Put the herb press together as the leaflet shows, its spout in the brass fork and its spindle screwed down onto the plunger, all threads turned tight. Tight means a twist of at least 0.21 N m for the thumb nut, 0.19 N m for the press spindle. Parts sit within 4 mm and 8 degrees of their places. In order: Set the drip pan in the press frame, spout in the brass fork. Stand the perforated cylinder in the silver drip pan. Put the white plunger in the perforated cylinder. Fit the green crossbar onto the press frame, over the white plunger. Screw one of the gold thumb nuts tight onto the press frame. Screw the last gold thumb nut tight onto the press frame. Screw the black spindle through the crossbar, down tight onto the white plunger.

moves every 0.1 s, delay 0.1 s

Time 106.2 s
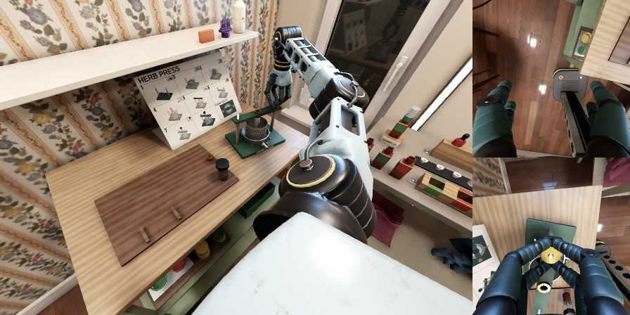C548 R540597415500600500554500416000t519493630i519508630m481507630r481493630e557556342 L396577226500600500557500582112t519566631i519434631m481434631r481566631e401541152 E444547

R501498499500579500500
R501498498500579500500
R501498498500579500500
R501498498500580500500
R501498498500575500500
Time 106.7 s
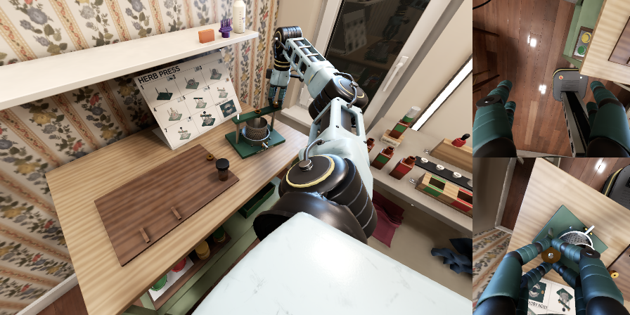C547 R540595417500600500447500415000t519492630i519507630m481506630r481497629e557554343 L397575227500600500556500583112t519566631i519434631m481434631r481566631e403538153 E444547

R501498498500567500500
R501498498500557500500
R502498498500547500500
R502498498500538500500
R502498498500529500500
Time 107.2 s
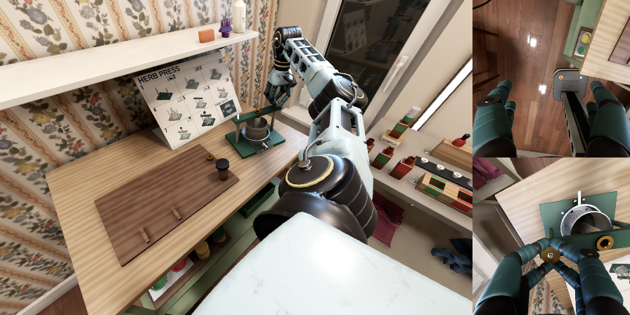C547 R540595417500600500404500474000t519491631i519505630m481508631r481498628e558554343 L397575227500600500556500583112t519566631i519434631m481434631r481566631e403538152 E444547

R502498498500521500500
hold
hold
R501499498500500500500
hold
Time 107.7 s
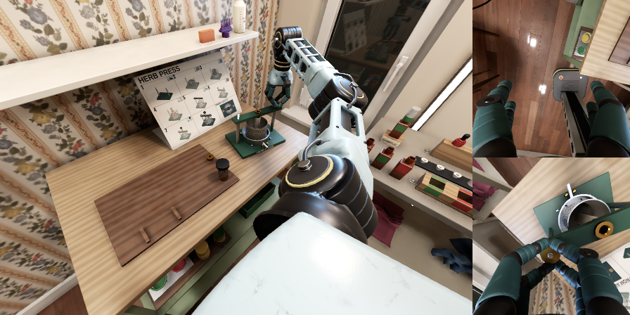C547 R540595417499600500400499490000t519491631i519504629m481509631r481499628e558554343 L397575227500600500556500583112t519566631i519434631m481434631r481566631e403538152 E444547

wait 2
R501499498500500500500
Rm500483492
Rt499506497i500495497m500488494r500502498
Rt499498499i500504500m500499498r500492501
Rt499491501i500513502m500508500r500484503
